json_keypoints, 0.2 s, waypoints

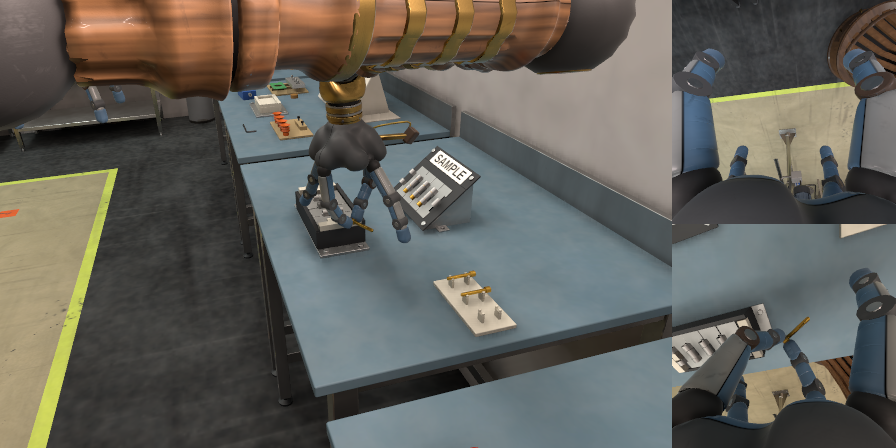R 662 -72 97, 3 -3 -100, -99 12 -3, 4, tips 0 -11 178, 116 0 177, 0 12 178, -123 0 175. L 503 523 257, 0 0 -100, 0 -100 0, 195, tips 0 110 179, 110 0 179, 0 -110 179, -110 0 179. Base. Camera -27 -573 521, 70 55 -46, 60 -80 -4
{"right": {"points": [658.4, -68.7, 217.0, 673.9, -73.4, 97.5, 650.1, -70.5, 96.7], "thumb": [0.0, -11.2, 178.3], "index": [116.4, 0.0, 176.7], "middle": [-0.3, 12.4, 177.9], "ring": [-122.7, 0.0, 174.9]}, "left": {"points": [503.2, 522.7, 377.3, 503.0, 415.3, 257.0, 503.1, 630.7, 257.5], "thumb": [0.0, 109.8, 178.8], "index": [109.9, 0.0, 178.8], "middle": [0.0, -109.9, 178.8], "ring": [-109.8, 0.0, 178.8]}, "base": [0.0, 0.0, 0.000]}

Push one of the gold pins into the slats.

{"right": {"points": [654.1, 65.6, 206.2, 672.6, 63.9, 87.3, 658.5, 49.7, 87.0], "thumb": [0.0, 1.9, 170.0], "index": [116.2, 0.0, 176.8], "middle": [-0.1, -8.0, 164.6], "ring": [-128.6, 0.0, 170.6]}, "left": {"points": [503.2, 523.4, 377.0, 503.0, 415.8, 256.9, 503.1, 631.2, 257.1]}, "base": [0.1, 0.1, 0.001]}
